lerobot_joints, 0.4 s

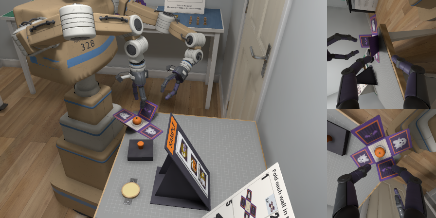R joints 118 14 -114 102 -69 20 40, 388 -149 108, 0 0 -100, -72 69 0, 48, tips 0 -33 146, 0 32 147. L joints 77 9 -81 40 -69 45 14, 440 7 65, -27 -83 -49, 16 47 -87, 48, tips 0 32 146, 0 -32 147. Torso joints 443. Base. Camera 818 -937 727, -30 74 -59, 92 39 1
{"right_j1.pos": 117.8, "right_j2.pos": 14.4, "right_j3.pos": -113.6, "right_j4.pos": 101.9, "right_j5.pos": -68.5, "right_j6.pos": 20.5, "right_j7.pos": 39.9, "right_grip.pos": 38, "right_thumb_x.pos": 0.0, "right_thumb_y.pos": -32.9, "right_thumb_z.pos": 145.8, "right_index_x.pos": 0.0, "right_index_y.pos": 32.0, "right_index_z.pos": 146.8, "left_j1.pos": 77.2, "left_j2.pos": 9.2, "left_j3.pos": -81.3, "left_j4.pos": 40.0, "left_j5.pos": -69.5, "left_j6.pos": 45.0, "left_j7.pos": 14.3, "left_grip.pos": 38, "left_thumb_x.pos": 0.0, "left_thumb_y.pos": 32.5, "left_thumb_z.pos": 145.8, "left_index_x.pos": 0.0, "left_index_y.pos": -31.8, "left_index_z.pos": 146.8, "t1.pos": 443.0, "forward.pos": 0.0, "left.pos": 0.0, "turn_left.pos": 0.0}

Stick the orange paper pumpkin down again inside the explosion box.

{"right_j1.pos": 115.5, "right_j2.pos": 15.2, "right_j3.pos": -114.6, "right_j4.pos": 102.9, "right_j5.pos": -67.4, "right_j6.pos": 17.5, "right_j7.pos": 40.0, "right_grip.pos": 39, "right_thumb_x.pos": 0.0, "right_thumb_y.pos": -33.6, "right_thumb_z.pos": 145.7, "right_index_x.pos": 0.0, "right_index_y.pos": 32.0, "right_index_z.pos": 146.8, "left_j1.pos": 77.3, "left_j2.pos": 9.2, "left_j3.pos": -81.4, "left_j4.pos": 39.9, "left_j5.pos": -69.5, "left_j6.pos": 45.0, "left_j7.pos": 14.3, "left_grip.pos": 38, "left_thumb_x.pos": 0.0, "left_thumb_y.pos": 32.5, "left_thumb_z.pos": 146.5, "left_index_x.pos": 0.0, "left_index_y.pos": -31.9, "left_index_z.pos": 146.8, "t1.pos": 443.0, "forward.pos": 0.0, "left.pos": 0.0, "turn_left.pos": 0.0}
